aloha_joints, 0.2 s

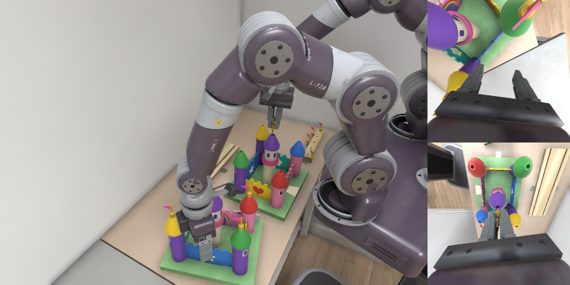R joints -30 7 39 88 0 45 93, 387 3 267, 1 0 -100, 89 46 1, 12. L joints 47 14 39 107 0 21 19, 271 420 171, -1 -1 -100, -92 40 1, 64. Torso joints 749. Base. Camera -78 678 784, 60 -54 -59, -68 -73 -3
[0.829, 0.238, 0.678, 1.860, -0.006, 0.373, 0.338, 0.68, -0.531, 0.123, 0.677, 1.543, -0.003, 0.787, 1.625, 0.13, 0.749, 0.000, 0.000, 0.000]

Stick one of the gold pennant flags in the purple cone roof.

[0.828, 0.238, 0.678, 1.861, -0.007, 0.373, 0.339, 0.68, -0.529, 0.125, 0.681, 1.545, -0.003, 0.780, 1.623, 0.00, 0.749, 0.000, 0.000, 0.000]
